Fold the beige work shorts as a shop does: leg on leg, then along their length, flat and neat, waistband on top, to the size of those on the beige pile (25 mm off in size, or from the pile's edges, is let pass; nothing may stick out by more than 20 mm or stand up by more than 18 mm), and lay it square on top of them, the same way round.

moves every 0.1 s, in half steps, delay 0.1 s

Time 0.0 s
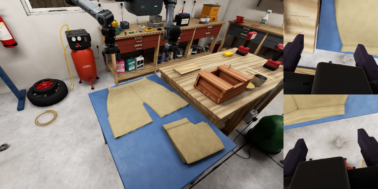C542 R447621469500600500412500452094e390524505 L557622490500600500412500452094e566597575

hold
R493496499497504500500
R483492499494510501500
R472488500494516501500
R467486499493520502500
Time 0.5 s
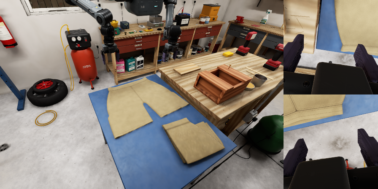C542 R444619469499600497409498458094e387525508 L557622490500600500412500452094e566597575

R464486499490522502500
R460484498489524501500
R454482499489526501500
R454480499489526501500
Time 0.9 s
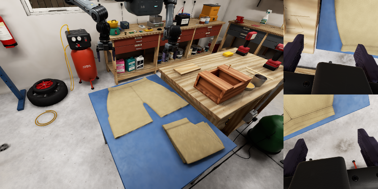C542 R435616469497599489403494476094e382526518 L557622490500600500412500452094e566597575

R454480499487528503500
R450480498487530503500
R447478498487530503500e483496546
R446478497487530503500e483482543
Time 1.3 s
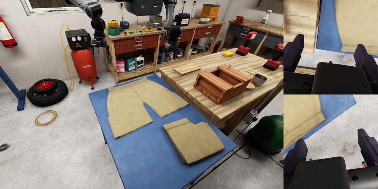C542 R424611469492598481400492498094e377526529 L557622490500600500412500452094e566597575

R444478498486532501500e487474544
R446476500486532501500e489472542
R446476500485532503500e491468536
R444476498486530504500e494470536
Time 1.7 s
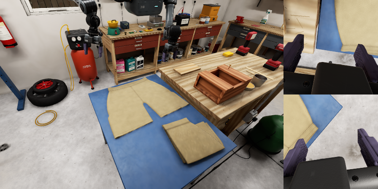C542 R412606468485595474403491523094e375520538 L557622490500600500412500452094e566597575

R444478498487530503500e495476535
R446478500486530501500e495490535
R449478499486530501500
R450478501487530503500
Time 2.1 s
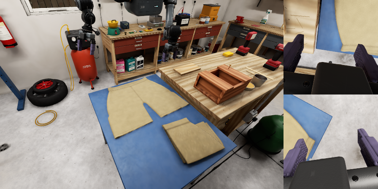C542 R400601468477592468411494546094e374517546 L557622490500600500412500452094e566597575

R452480499487528503500
R454480499489524501500
R458482501490522502500e500480518
R460484501490522502500e501476514
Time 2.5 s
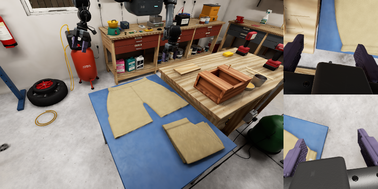C542 R390597468469589466422497562094e373514551 L557622490500600500412500452094e566597575

R466486501492520501500
R470488502493518502500
R480490499496512502500
hold
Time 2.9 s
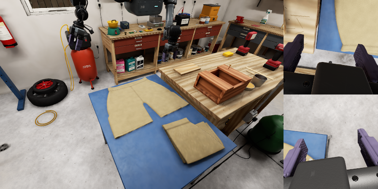C542 R384594468464587466431500572094e374512552 L557622490500600500412500452094e566597575

R499500502
hold
hold
R508500496500496500500
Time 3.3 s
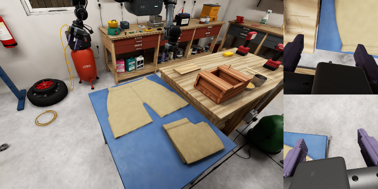C542 R384594468464587466431500572094e374512553 L557622490500600500412500452094e566597575

R521500494500490500500
R532500493500484500500
R539500493503480500500
R544500490503476500500
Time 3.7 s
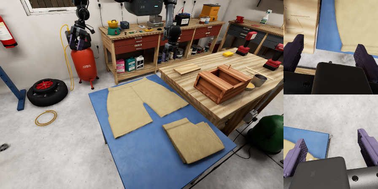C542 R390594467468587463423499564094e374512551 L557622490500600500412500452094e566597575

R547500490503476500500
R550500489503474500500
R553502489503472500500
R559502488503470500500e500512484
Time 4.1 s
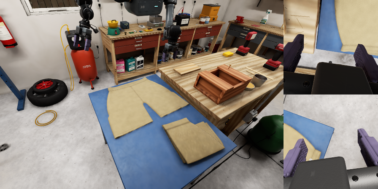C542 R401594465476588459412498548094e374513548 L557622490500600500412500452094e566597575

R560500487504470498500
R561500488504470498500
R563500487503468500500
R565500486503466500500
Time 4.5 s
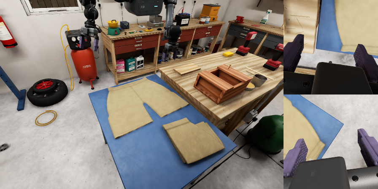C542 R415594462486589457403497526094e374515543 L557622490500600500412500452094e566597575

R564500488503466500500
R566500489504466498500
R566500489504468498500
R565500486503468500500
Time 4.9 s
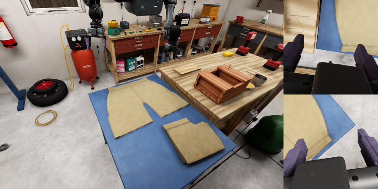C542 R429594459498590457400497500094e376516535 L557622490500600500412500452094e566597575

R566500489503466500500
R563500489503468500500
R562500491504468498500
R560500490504470498500
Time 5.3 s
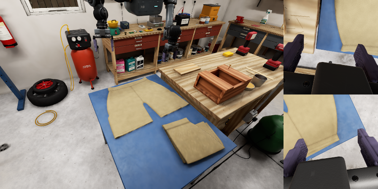C542 R443594457508591460403498475094e378518526 L557622490500600500412500452094e566597575

R557500490503472500500
R553502492503472500500
R550502492503472500500
R548500492501476498500
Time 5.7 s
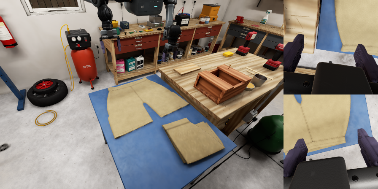C542 R455594455517592465411499455094e382520518 L557622490500600500412500452094e566597575

R543500494501478498500
R538500495503480500500
R533500494503482500500
R524500496500488500500
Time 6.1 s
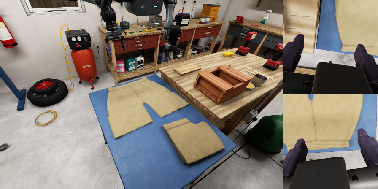C542 R464594454522593469419500442094e385522511 L558622490500600500412500452094e566597575

hold
hold
hold
hold
R500494500 L500494500
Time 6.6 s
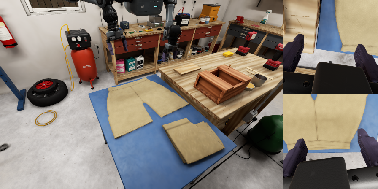C542 R465594454523592470420500440094e386522511 L557622490500600500412500452094e566597575

R500482500e500484500 L500482500e500482500
R500466500e500466500 L500466500e500464500
R501452498e501456498 L500454497e500456500
R500450500e501458498 L500450500e500458497
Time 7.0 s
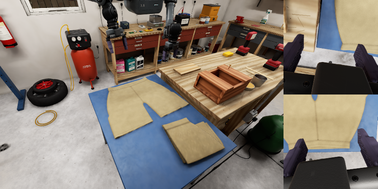C542 R465589454523592469420500440094e386516511 L557616490500600500412500452094e566591574

R500454500e500460500 L500454500e501460498
R500460500e500460500 L500460500e500460500
R500462500e500460500 L500462500e500460500
R500462500e500460500 L500462500e500460500
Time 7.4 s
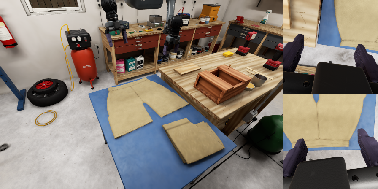C542 R465579454523592470420500440094e386507511 L557606490500600500412500452094e566582574

R500472500e501462498 L500472500e499462504
Re501478498
R500500500
hold
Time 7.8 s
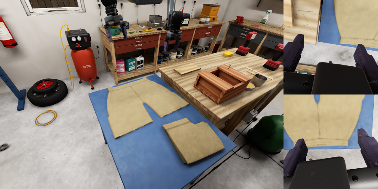C542 R465574454523592470420500440094e386502511 L557602490500600500412500452094e566577575

hold
hold
hold
Le510498498
Le519498495
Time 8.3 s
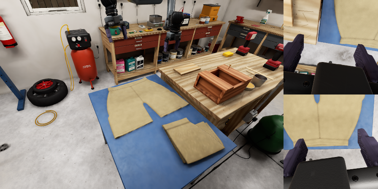C542 R465574454523592470420500440094e386502511 L557602490500600500412500452094e567577575

hold
Le514496496
hold
hold
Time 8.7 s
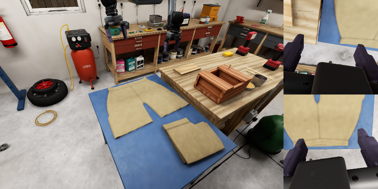C542 R465574454523592469420500440094e386502511 L557602490500600500412500452094e570576574

hold
hold
B501499500
B507495500
B516489500
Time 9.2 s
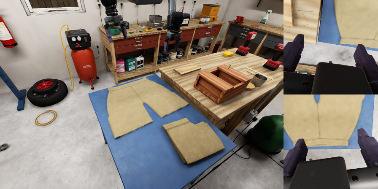C542 R465575453523592470420500440094e386502509 L557602490500600500412500452094e570576572

B525483500
B533477500
B540471500
B545467500
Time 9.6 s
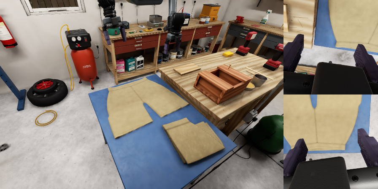C542 R463575439523592470420500440094e384502493 L556602475500600500412500452094e568576556

B549464499
B552463499
B554463500
B553463500
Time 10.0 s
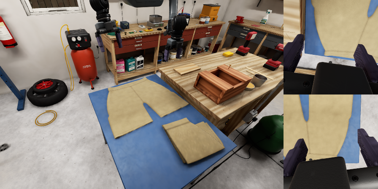C542 R460574412523592469420500440094e380502465 L552602448500600500412500452094e564576528

B550464500
B547466500
B542470500
B535475500
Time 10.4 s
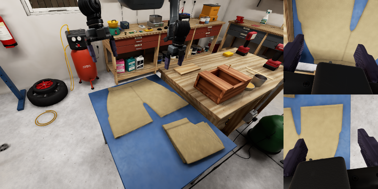C542 R457574385523592469420500440094e377502440 L549602421500600500412500452094e561576503

B527481500
B519487500
B510493500
hold
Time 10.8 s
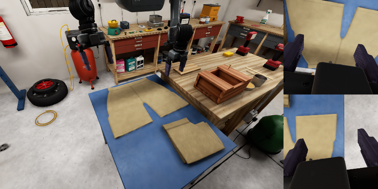C542 R455574372523592469420500440094e376502429 L548602408500600500412500452094e560576492

hold
hold
hold
hold
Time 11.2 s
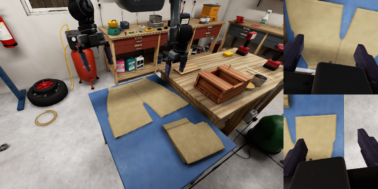C542 R455574372523592469420500440094e376502429 L548602408500600500412500452094e560576492

hold
B500500498
B501500492
B503499483
B505498473
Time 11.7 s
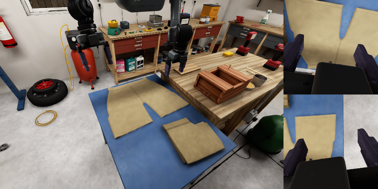C542 R453574373522592469419500442094e374502432 L546602407500600500411500453094e560576490

B506498464
B508497456
B509497449
B510496442
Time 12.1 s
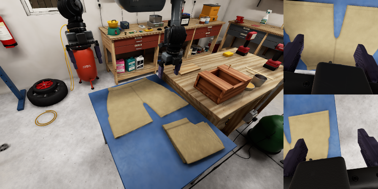C542 R437574376519592467413500452094e365502445 L534602399500600500407500464094e557576478

B511496435
B511495430
B512495426
B513495424
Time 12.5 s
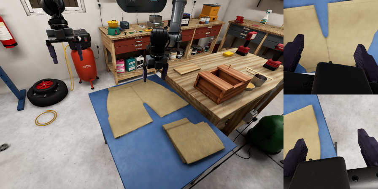C542 R411574385511592464405500470094e354502469 L511602389500600500401500484094e549576461

B513495421
B513494420
B514494419
B514495420
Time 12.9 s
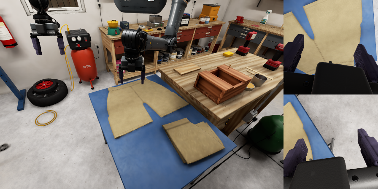C542 R383574404502592462400500494094e348502499 L481602383500600500400500508094e535576444

B513495422
B512495426
B511495430
B511496435
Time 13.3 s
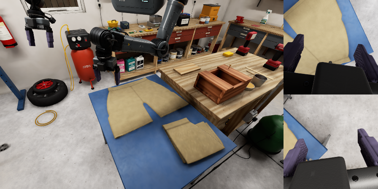C542 R362574427493592462402500518094e350502527 L451602384500600500405500531094e519576431

B510496441
B509497448
B508497455
B506498463
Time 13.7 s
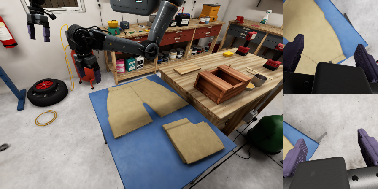C542 R349574448487592464406500534094e354502547 L430602390500600500412500547094e506576425

B505498472
B503499481
B502500490
hold
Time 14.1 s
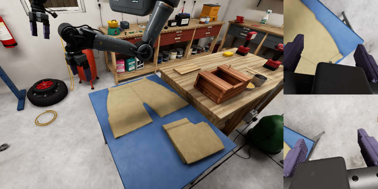C542 R345574457484592465409500542094e357502554 L421602393500600500416500554094e501576423

hold
hold
hold
R513514503502496501497 L507510495500496500497
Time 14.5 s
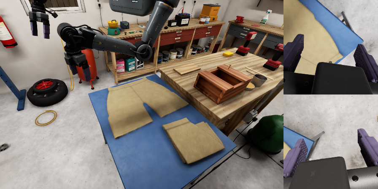C542 R345574457484592465409500542094e357502554 L421602393500600500416500554094e501576423

R527528504503492500493 L513520490500492500493
R536538506504490498500 L519528487500488500500
R539542506506490499492 L519530487500486500493
R542546506504488501500 L521532487500486500500
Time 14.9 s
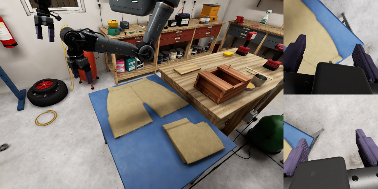C542 R352582459487594467407499536084e357503553 L424607391500600500412500547083e504578423

R546548507504486501496 L524534483500486500497
R548552511507486501500 L524538483500484500500
R551556511507486501497 L525540482500482500497
R555558509506484499500 L526542480500480500500
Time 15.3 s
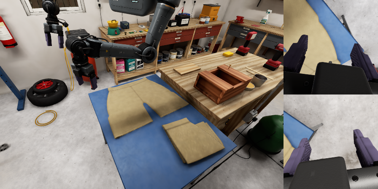C542 R363593460489595470403497525077e355505550 L430615387500600500407500536077e509580424

R556560510507482501497 L529544480500480500496
R558562511508482499500 L528544479500480500500
R561564511508484499496 L529546477500480500497
R561566511507482501500 L531548478500480500500
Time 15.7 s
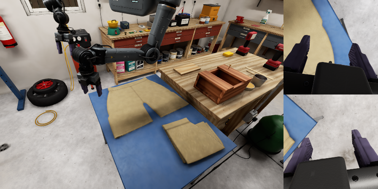C542 R375607463493597475401496512070e353511543 L436625382500600501402500521070e512582426

R562568512507482501497 L532548477498480499496
R562568512508482499500e491538451 L532548477498480499500
R564568511508482499496 L532550477499478502497
R564568511507480501500 L532550477499478502500
